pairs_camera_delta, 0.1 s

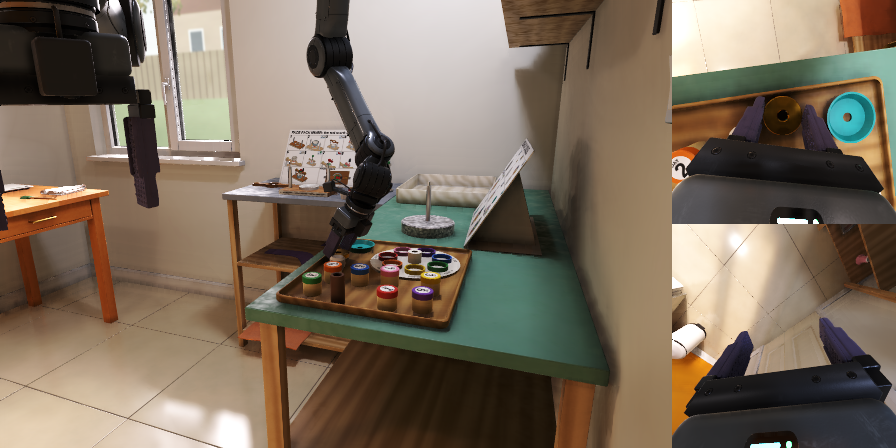R -203 -18 347, 2 97 26, 76 -18 62, 94. L 4 61 1084, -36 76 54, 65 -20 73, 53. Base. Camera 374, -2 -97 -26

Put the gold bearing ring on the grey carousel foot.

R: position x=+0 y=+0 z=+0 | L: position x=+14 y=-34 z=+8 rotation rx=+0.1 ry=+2.9 rz=+0.8 grip=-10 | base forward=+0 left=+0 turn_left=+0.0
